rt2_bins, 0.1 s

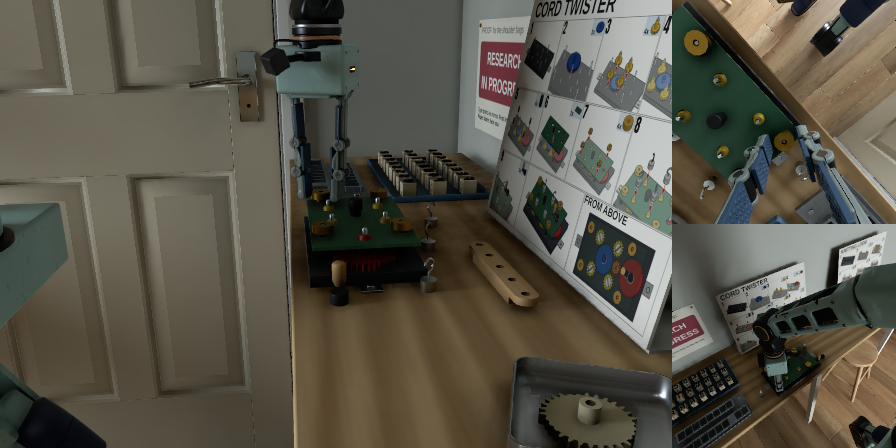R 439 191 66, -1 1 -100, -89 45 1, 34. Base. Camera 401 -610 261, 7 95 -30, 100 -8 -2

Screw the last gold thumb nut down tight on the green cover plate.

0 128 128 128 129 128 171 191 128 128 128
